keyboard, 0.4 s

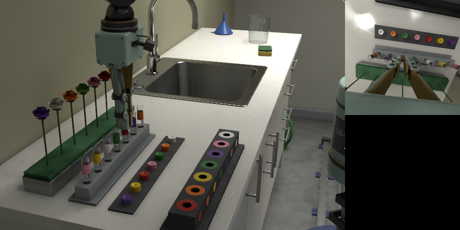R -128 456 1090, 0 100 0, -30 1 -95, 11. Base. Camera 562, 0 38 93, 100 0 0

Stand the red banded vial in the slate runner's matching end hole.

> d1 r11 x11
